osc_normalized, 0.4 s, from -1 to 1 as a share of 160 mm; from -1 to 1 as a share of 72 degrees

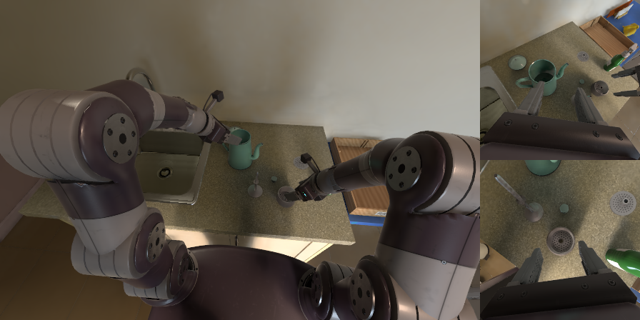R 374 -147 108, 29 31 -91, 73 -68 1, 70. L 471 103 260, 49 -47 -74, -70 -72 -1, 60. Base. Camera 16 10 709, 62 8 -78, 13 -99 0

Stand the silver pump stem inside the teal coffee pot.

[0.000, 0.000, 0.000, 0.000, 0.000, 0.000, -0.49, -0.302, -0.367, -0.308, -0.002, 0.000, -0.173, -0.27, 0.000, 0.000, 0.000]
